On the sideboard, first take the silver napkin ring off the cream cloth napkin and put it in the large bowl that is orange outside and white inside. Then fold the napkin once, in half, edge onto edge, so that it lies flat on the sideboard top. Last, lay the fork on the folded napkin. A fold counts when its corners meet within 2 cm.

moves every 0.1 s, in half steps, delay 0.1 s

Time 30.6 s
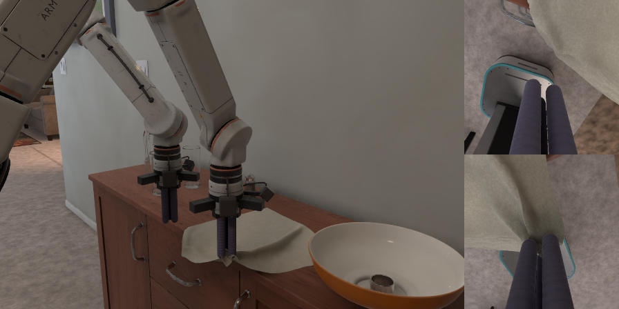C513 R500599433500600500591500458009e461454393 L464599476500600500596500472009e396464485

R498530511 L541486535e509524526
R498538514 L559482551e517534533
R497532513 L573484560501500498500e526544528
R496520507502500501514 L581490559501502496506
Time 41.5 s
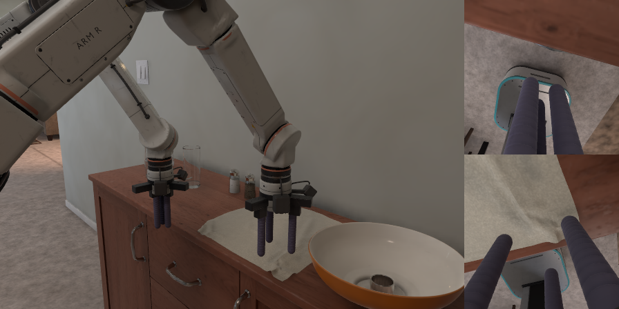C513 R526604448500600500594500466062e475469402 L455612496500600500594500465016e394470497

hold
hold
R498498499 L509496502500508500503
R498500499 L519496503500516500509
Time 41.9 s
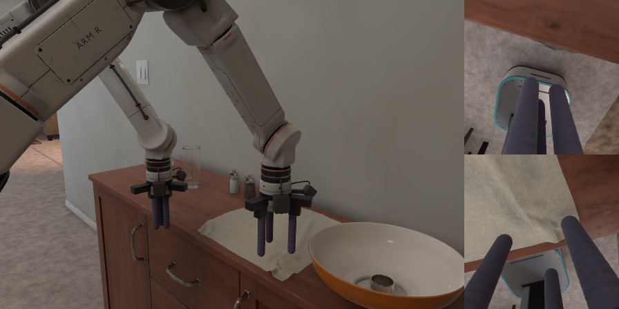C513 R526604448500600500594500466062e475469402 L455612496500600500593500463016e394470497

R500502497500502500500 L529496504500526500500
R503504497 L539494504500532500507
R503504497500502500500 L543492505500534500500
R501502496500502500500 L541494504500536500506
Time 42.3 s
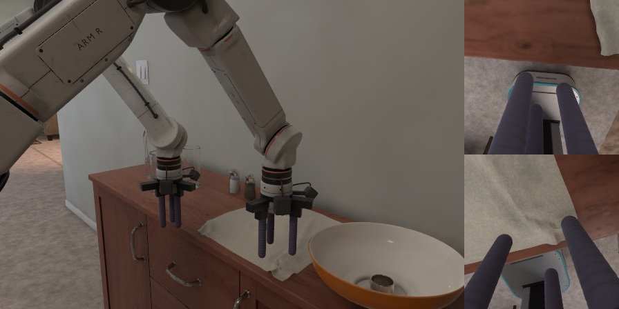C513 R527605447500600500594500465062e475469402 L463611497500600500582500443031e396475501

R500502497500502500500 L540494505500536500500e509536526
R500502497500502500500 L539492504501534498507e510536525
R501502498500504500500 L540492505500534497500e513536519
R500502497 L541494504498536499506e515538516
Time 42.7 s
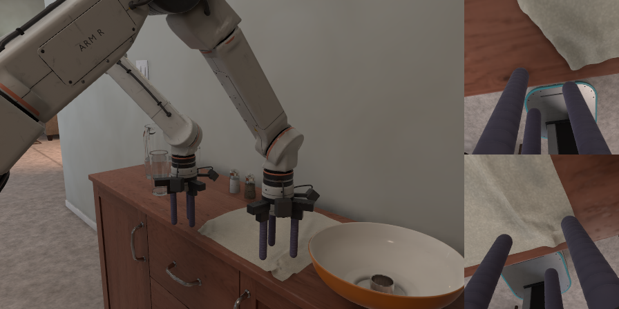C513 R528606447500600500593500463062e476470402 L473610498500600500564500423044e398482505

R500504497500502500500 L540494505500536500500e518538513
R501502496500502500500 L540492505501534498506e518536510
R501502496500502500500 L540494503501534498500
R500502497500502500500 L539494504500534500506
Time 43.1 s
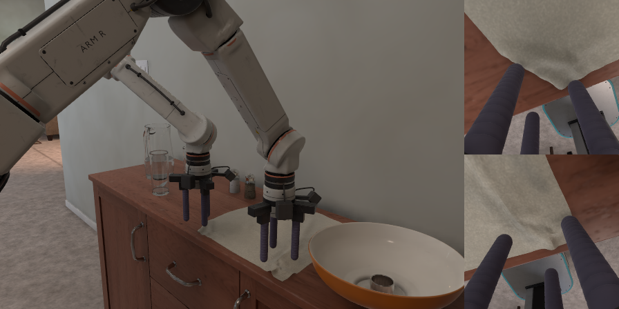C513 R528607446500600500592500461062e476471402 L482609500500600500541500409056e401489507

R501502498500504500500 L536496504500534500500
R501506498 L531502503500530497500
R500522497 L520516501500518497500
R500534497 L507528501500506500500
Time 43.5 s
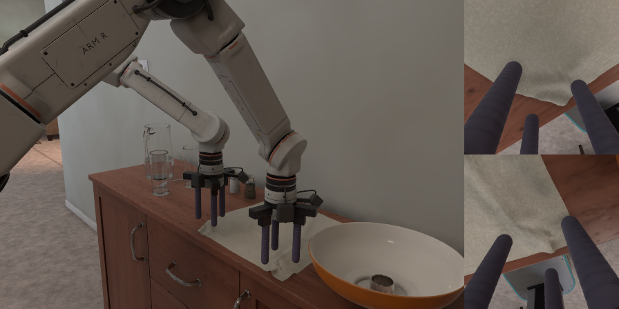C513 R529609446500600500591500460062e478473403 L489610500500600500520500402062e404495508

R500532497 L503530500
R498522499 L500522500
R497510500
R497506500501500498490 L496506499501500498490
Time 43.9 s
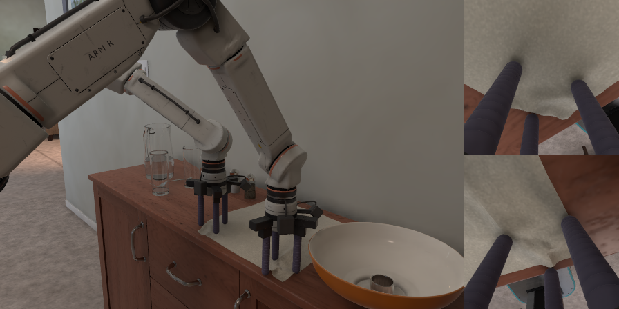C513 R529614446500600500592500460062e479475404 L490614500500600500520500402062e406498507

R493506502500500500500 L494506498
R489506504500500500490 L491506495500500500490e498508506
R488506505500500500490 L491506495500500500490e498508506
R489506504500500500490 L490506494500500500490e499504502
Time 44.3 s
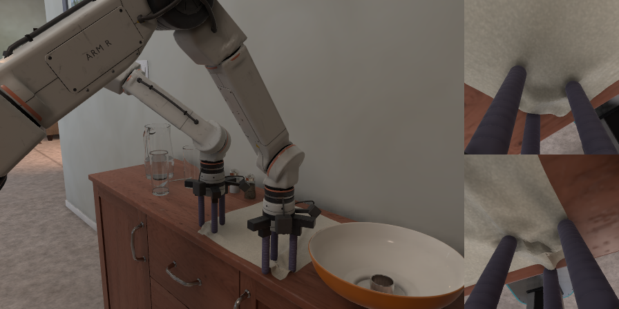C513 R528614446500600500592500460052e479475405 L489614499500600500520500402043e406498508

R486506504500500500490 L490506494501500498490
R486506504500500500490 L488506492501500498490
R487506502500500500490 L490506494500498500490
R486506504500500500490 L488506492500498500490
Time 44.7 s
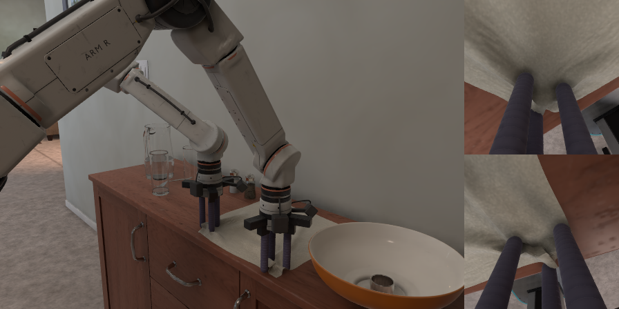C513 R526614447500600500592500460033e478475406 L487614498500600500520500402024e405497508

R489506504500500500490 L490506494501500498490
R486506504500500500490 L490506494500500500490
R487506502500500500490 L490506494500500500493
R489506504500500500490 L490506494502500501495
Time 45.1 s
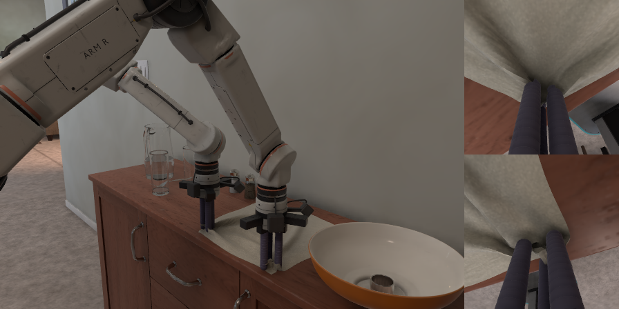C513 R524614448500600500591500460014e476474406 L486614497500600500520500402010e404495508

R492506501500500500493 L491506495502500501495
R494506500500500500495 L493504496500500500495
R494506500500500500495
R494504500500500500495
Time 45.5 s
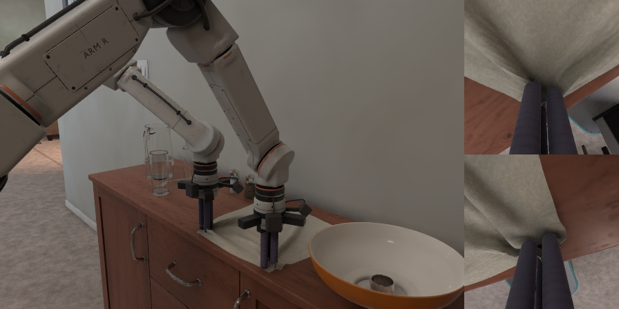C513 R523614448501600500591499460009e476474407 L485614496500600500520500402009e404495507

R496504499500500500495
L496502499
R493496499 L495494496
R490484499 L494484495
R489464501 L495466490
R487450500 L495452490e489480501
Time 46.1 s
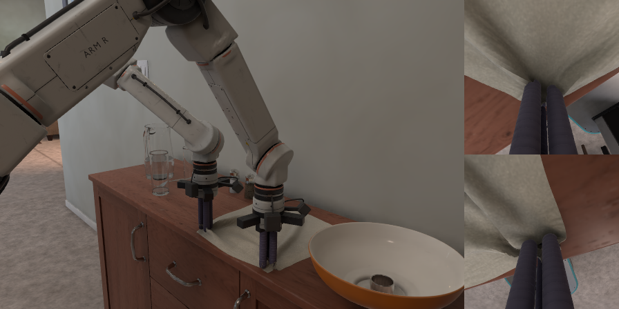C513 R522612448500600500591500460009e474471406 L485612495500600500520500402009e403492507

R487458497 L495458490e492488503
R491474498 L495472493
R497488500 L498488496
hold
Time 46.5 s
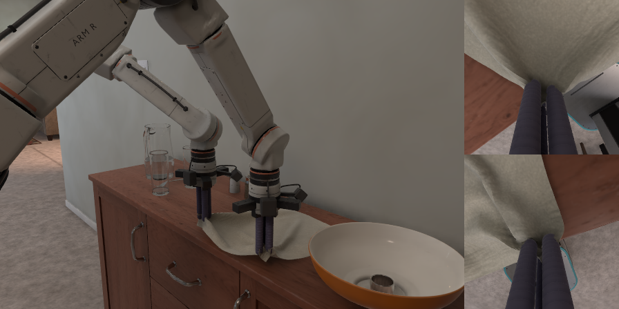C513 R521604448501600500591499459009e471467404 L484604494500600500520500402009e401488507

hold
L497498500
hold
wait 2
R491494495 L490496494
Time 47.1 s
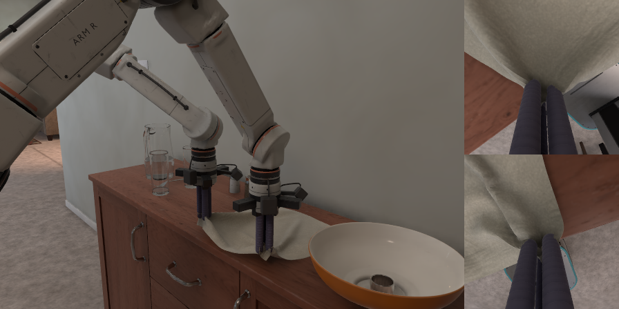C513 R521604448500600500591500459009e471467404 L484604494500600500520500402009e401488507

R482490487 L479492485
R473488479 L471488478
R470486474 L467486471
R468488473 L467486471
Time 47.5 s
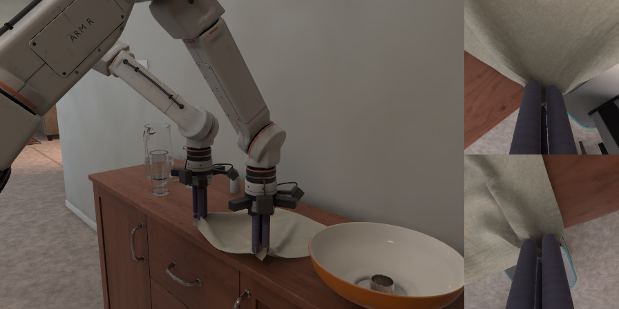C513 R517603445501600500591499460009e468463401 L480603490500600500520500402009e398483506

R467488474 L465488473
R465490473 L467490474e486486501
R464490472 L467490474e489488501
R464490472 L468490473e490486497
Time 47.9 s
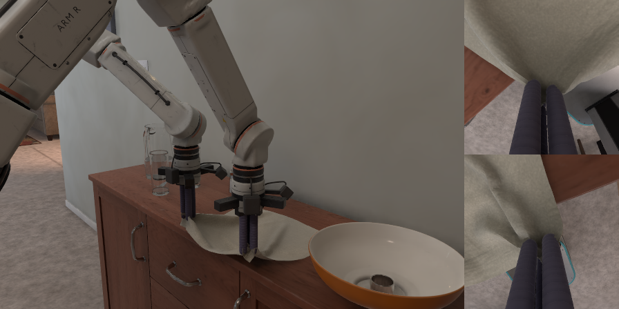C513 R510601439501600500591499459009e464458398 L473601484500600500520500402009e395478505

R467490471 L470490474e491486495
R471492475 L474492481e493490496
R479492482 L480494486e496494499
R487496491 L488498492
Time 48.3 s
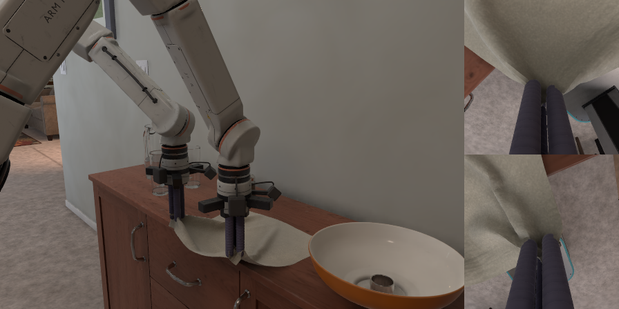C513 R503599433501600500591499459009e460454394 L467599479500600500520500402009e393475504

hold
hold
L498498499
hold
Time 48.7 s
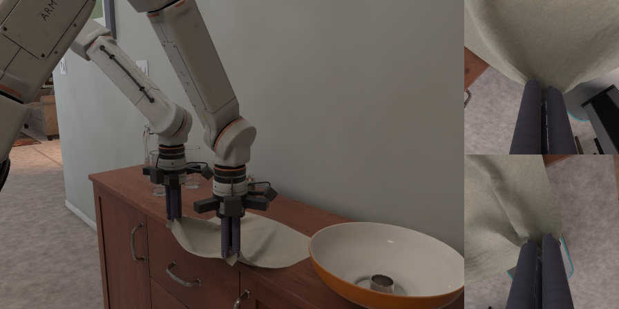C513 R502599433500600500591500459009e460454394 L466599479500600500520500402009e393474504

hold
R498498499
hold
L498498499
R498498499
hold
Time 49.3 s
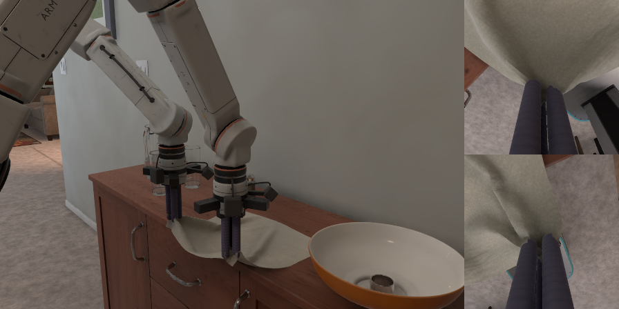C513 R502599432500600500591500459009e460454394 L466599478500600500520500402009e393474503

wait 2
R505492507 L505492507
R513484516 L513484516
R523472528 L523472528
R536466538 L533466539
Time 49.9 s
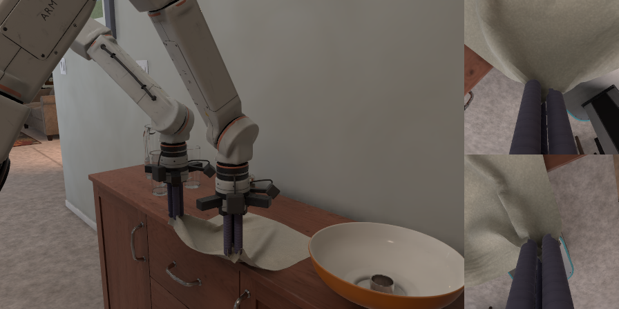C513 R505597435500600500591500460009e460454395 L468597481500600500520500402009e392475504

R542466546 L539468544e504518514
R542474552 L537474545e508524515
R545484558 L535484546e511524512
R547494559 L532494543e515526510
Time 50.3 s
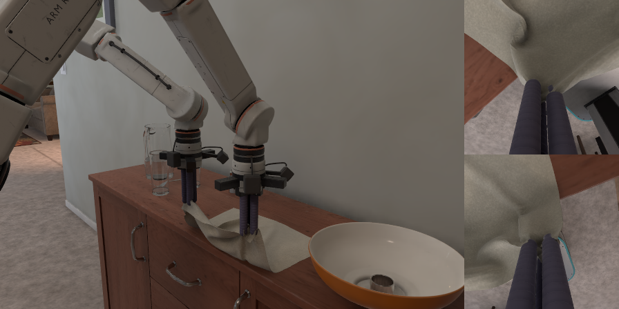C513 R514591446500600500591500460009e463458399 L477590491500600500520500402009e393479507

R547502562 L529502540e516530509
R546510560 L527510539e519534508
R542520555 L529520540e525540508
R541530548 L530528539e528546508
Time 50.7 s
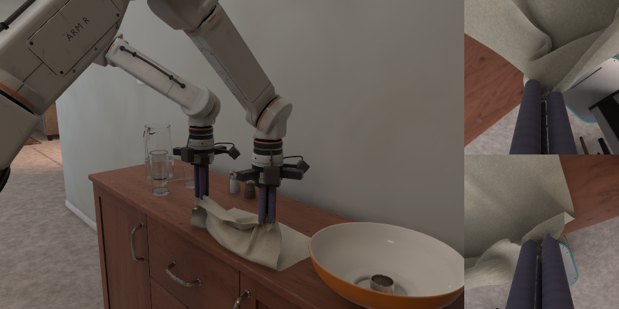C513 R525592459500600499591500459009e470468407 L484592500500600500520500402009e397485509

R537540540 L529540533
R534546531 L531546529
R530548526 L530548526
R527548523 L527548523
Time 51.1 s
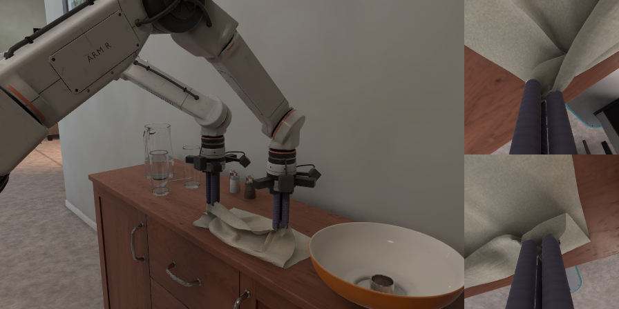C513 R534602468500600499591500460009e477481413 L491601508499600500520500402009e403496509

R521538518 L520538520
R514524512 L512524510
R506508505 L505510504
hold
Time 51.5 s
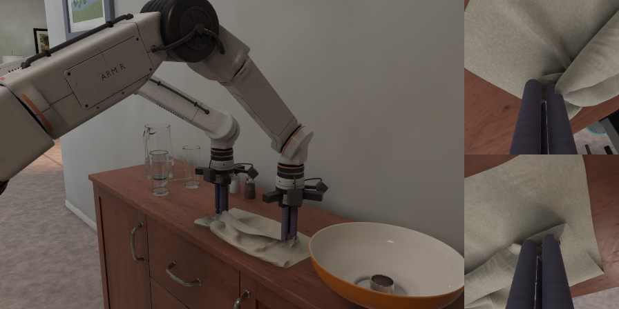C513 R538609472500600500591500460009e480487415 L496609511500600500520500402009e407501509

hold
hold
R497498500
L497496500
R500490500 L498490506
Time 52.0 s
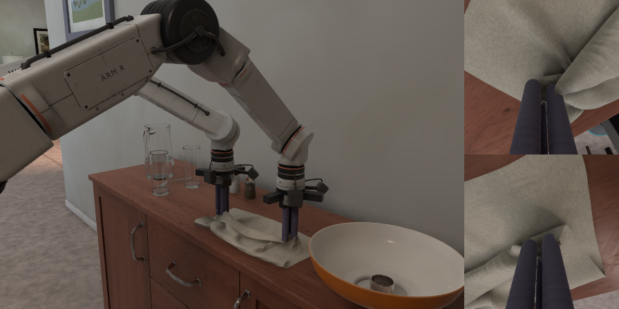C513 R538610472500600500591500460009e480488416 L496609511500600500520500402009e407502509

R503484500 L498482511
R507486504 L501484517
R510492506 L506494521
R511504509 L507506519
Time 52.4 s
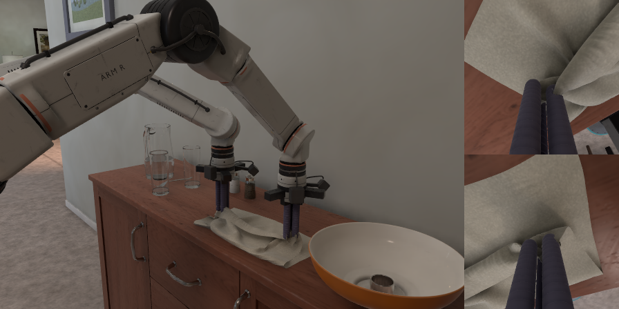C513 R540607473500600500591500460009e480488415 L496607514500600500520500402009e406502509

R508510507 L507512514
R503508503 L502508507
hold
hold
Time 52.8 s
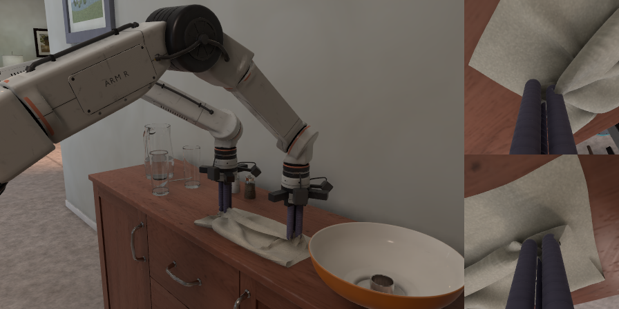C513 R542609474500600500591500459009e481491416 L498609517500600500520500402009e407505509

hold
hold
R496500502 L503500497
R495500506 L505502491e511520496
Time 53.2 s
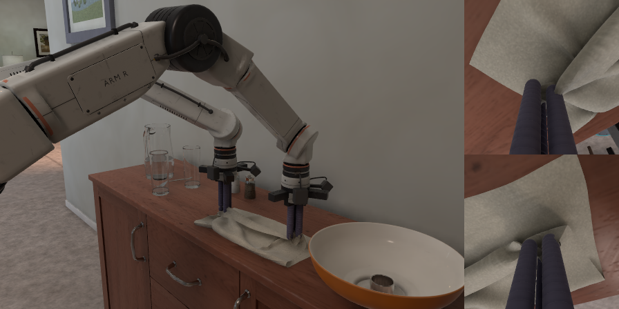C513 R541609474500600500591500460009e481491416 L498609517500600500520500402009e408505509

R495500506 L505502488e511520496
R495502503 L505500491500500500510
R496500502 L502500494500500500508
hold
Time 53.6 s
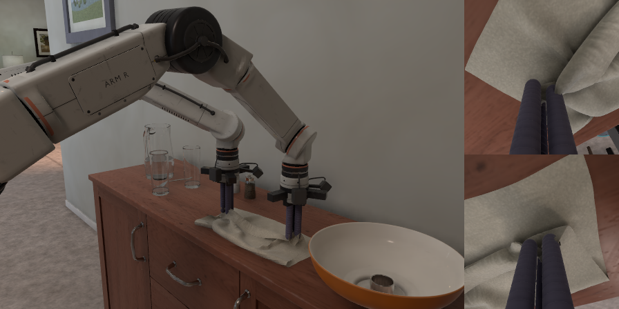C513 R541610475500600500591500460009e481492417 L500609515500600500520500402018e409506508

R498498499
hold
hold
hold
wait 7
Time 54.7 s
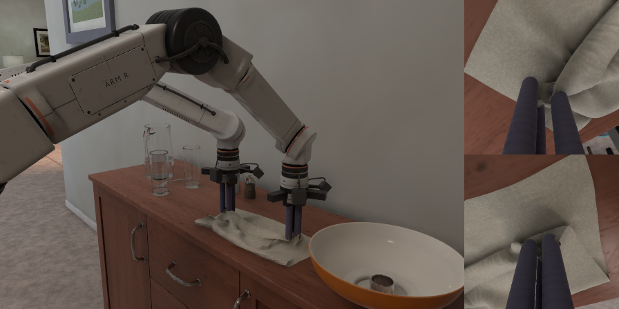C513 R541610476500600500591500460009e481492417 L500610515500600500520500402017e409506508

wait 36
R498498499500500500510
R500498500500500500506 L500498503
R504498501500500500510 L502498507500500500503
R510498501 L502498510
R514498502500500500507 L502498513501500498503
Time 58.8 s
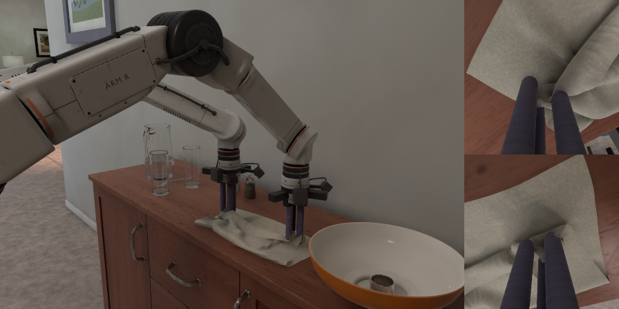C513 R542610476500600500591500460019e482493417 L500610517500600500520500402020e409508508

R516498503 L503498518
R517498504500500500503 L505500522500500500503
R520498504 L506500521
R520498504501500498503 L506500521500500500503
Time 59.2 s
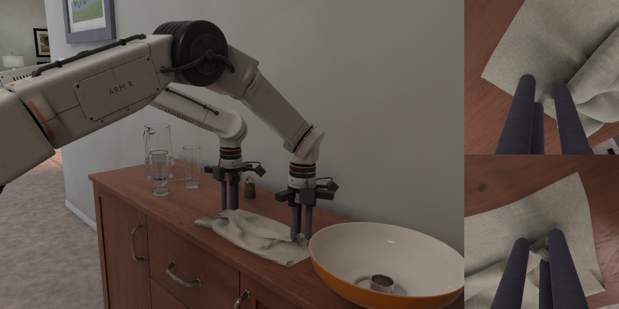C513 R547610477500600500591500460025e484498417 L502610521500600500520500402025e410511508

R519500503 L507498522
R520498504500500500503 L506498521500500500503
R522498505 L506498521
R521500503 L506498521
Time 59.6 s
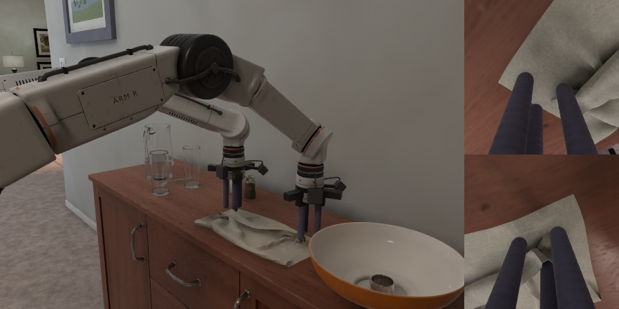C513 R552610478500600500591500460031e486503418 L504610527500600500520500402031e412515507

R520500501 L506500521
R519498503501500498504 L506498521501500498504
R516498503 L504498517
R511496502 L501496514
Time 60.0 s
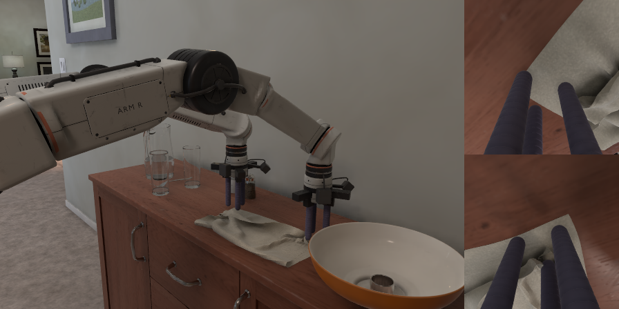C513 R557611479500600500591500460035e488508417 L506610531500600500520500402035e413518506

R506488500 L499488507
R498476499 L497478500
R491460498 L492462493
R482450493 L487450491
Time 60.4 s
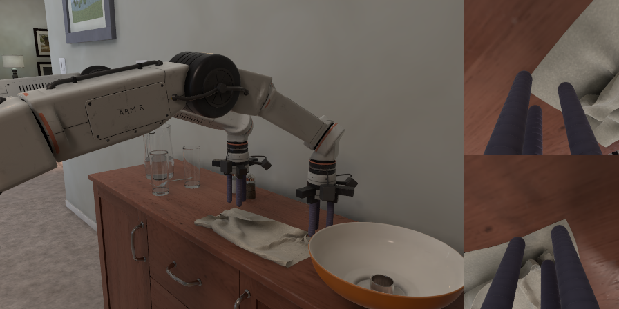C513 R558606479500600500591500460035e488507417 L506606532500600500520500402035e413517506

R466456484 L479456482
R451470477 L469470471e476464519
R443480472500500500497 L463480463500500500497
R436484467 L460484460
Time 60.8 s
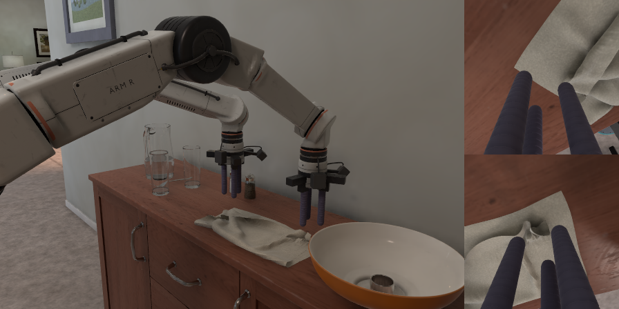C513 R549599475501600501591500460035e483491414 L501599526500600501520501402035e407505510

R432486465499500502495 L458488456499500502496
R435488468e469454497 L460488458
R443490472 L464490462
R457492479 L474492472
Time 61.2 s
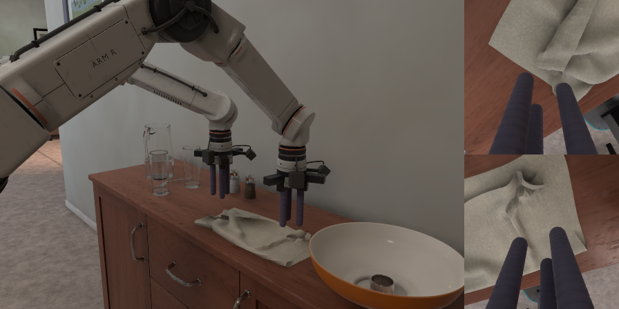C513 R535597468501600500591500460030e475477411 L493597517500600500520500402031e401495511

R474494488 L485494484
R488498495 L492498493
hold
hold
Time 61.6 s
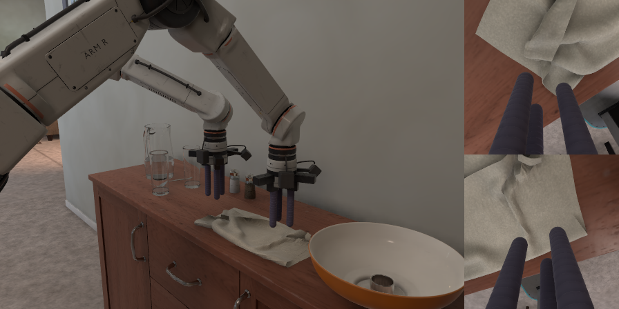C513 R532597466500600500591500460030e473475410 L491596515500600500520500402031e400493511

hold
R499504489500500500496 L489504491500500500492
R501514477500500500487 L482516482500500500476e493506508
R503530463 L471530470
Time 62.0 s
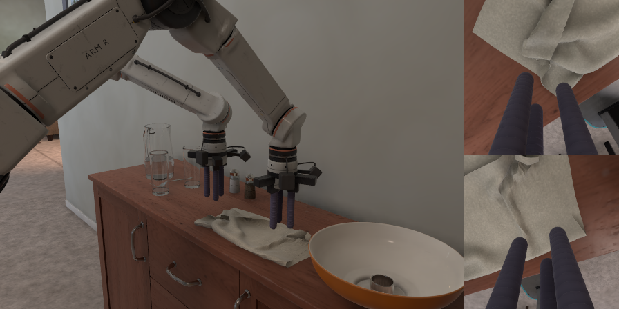C513 R532598464500600500592500460025e474475410 L489598513500600500520500402014e399493512

R504544453500500500490 L462542462500500500486
R504548461 L469548468
R502546476 L482548482
R499542492 L492542493
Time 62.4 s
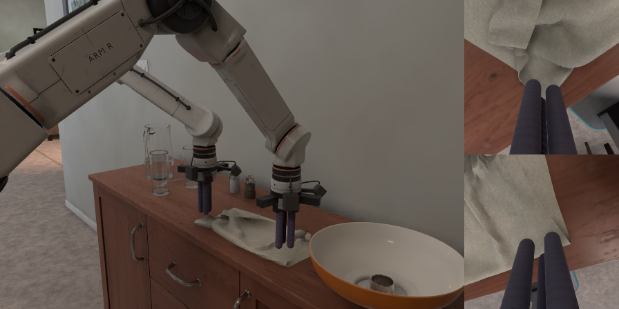C513 R533609456500600500592500460015e478478408 L483609507500600500520500402009e399493512

R498534499 L496534499
R498520499 L495520506e503522508
R498508496 L492510512e497520513
R500502494 L492502519
